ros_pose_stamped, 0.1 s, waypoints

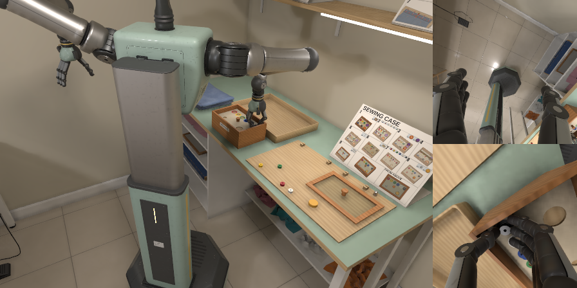R 483 -296 99, 2 -3 -100, -29 96 -3, 16, tips 0 -17 145, 23 13 146, 0 17 147, -23 14 146. L 198 527 370, 1 0 -100, 90 -43 1, 126, tips 0 76 145, 23 -74 147, 0 -74 147, -23 -74 147. Base. Camera -931 -437 917, 80 20 -56, 26 -97 2
right_pose: {position: {x: 0.4827, y: -0.2959, z: 0.0987}, orientation: {x: -0.146, y: 0.989, z: -0.015, w: 0.007}}
right_gripper: {position: 0.0165}
right_thumb: {thumb_x: 0.0000, thumb_y: -0.0172, thumb_z: 0.1455}
right_index: {index_x: 0.0230, index_y: 0.0133, index_z: 0.1461}
right_middle: {middle_x: 0.0000, middle_y: 0.0170, middle_z: 0.1467}
right_ring: {ring_x: -0.0230, ring_y: 0.0135, ring_z: 0.1460}
left_pose: {position: {x: 0.1984, y: 0.5267, z: 0.3696}, orientation: {x: 0.846, y: 0.533, z: 0.002, w: 0.003}}
left_gripper: {position: 0.1261}
left_thumb: {thumb_x: 0.0000, thumb_y: 0.0757, thumb_z: 0.1449}
left_index: {index_x: 0.0230, index_y: -0.0741, index_z: 0.1465}
left_middle: {middle_x: 0.0000, middle_y: -0.0741, middle_z: 0.1465}
left_ring: {ring_x: -0.0230, ring_y: -0.0741, ring_z: 0.1465}
base: {forward: 0.0000, left: 0.0000, turn_left: 0.000}

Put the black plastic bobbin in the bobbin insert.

right_pose: {position: {x: 0.4826, y: -0.2964, z: 0.0994}, orientation: {x: -0.146, y: 0.989, z: -0.015, w: 0.007}}
right_gripper: {position: 0.0022}
right_thumb: {thumb_x: 0.0000, thumb_y: -0.0162, thumb_z: 0.1455}
right_index: {index_x: 0.0230, index_y: 0.0131, index_z: 0.1456}
right_middle: {middle_x: 0.0000, middle_y: 0.0159, middle_z: 0.1466}
right_ring: {ring_x: -0.0230, ring_y: 0.0133, ring_z: 0.1459}
left_pose: {position: {x: 0.1984, y: 0.5269, z: 0.3695}, orientation: {x: 0.847, y: 0.532, z: 0.005, w: 0.002}}
base: {forward: 0.0001, left: 0.0003, turn_left: 0.001}
